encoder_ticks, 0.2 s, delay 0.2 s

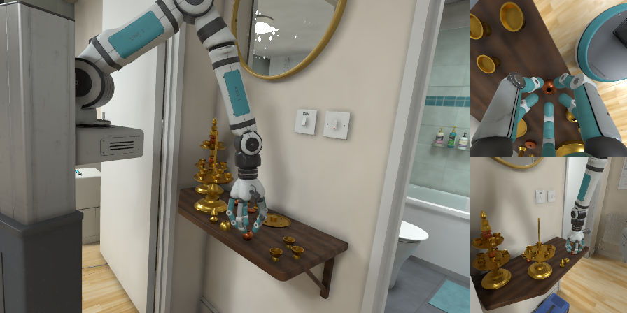R joints 52 41 118 -8 16 -119, 338 -372 46, 3 -10 -99, 28 96 -8, 39, tips 0 -28 147, 26 -8 147, 16 22 146, -16 23 147, -26 -9 147. Torso joints 732. Base. Camera -397 -694 384, 87 46 -16, 48 -87 9
2641,2512,3395,1959,2225,698,39,0,-28,147,26,-8,147,16,22,146,-16,23,147,-26,-9,147,732,0,0,2048

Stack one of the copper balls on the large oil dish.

2639,2519,3394,1945,2216,712,39,0,-28,147,26,-8,147,15,23,147,-17,22,147,-26,-9,146,732,0,0,2048
